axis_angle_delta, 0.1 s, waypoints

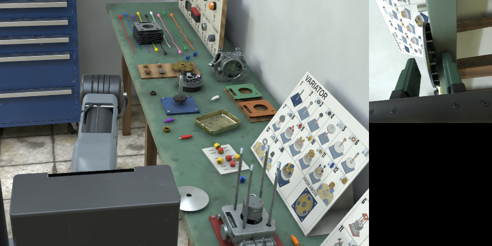R 382 -230 10, 5 -100 -1, -1 1 -100, 35. Base. Camera -789 23 946, 84 -19 -50, -19 -98 6

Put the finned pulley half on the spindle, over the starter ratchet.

position: 0.0 0.1 0.0; rotation: 1.00 -0.09 0.00 0.4; gripper: 0.0
base: 0.0 0.0 0.0
